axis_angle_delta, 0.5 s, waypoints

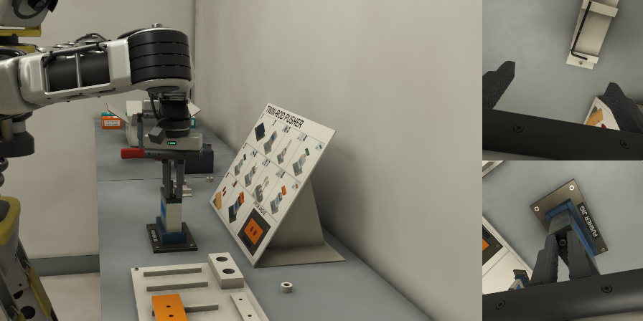R 355 -110 116, 0 0 -100, -96 29 0, 13. L 383 256 142, 0 0 -100, 100 0 0, 110. Base. Camera 193 -1206 436, 26 94 -22, 97 -26 3

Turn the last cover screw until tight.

right position: 0.0 0.0 0.0; rotation: 0.00 0.00 1.00 59.5; gripper: 0.0
left position: 0.0 0.0 0.0
base: 0.0 0.0 0.0
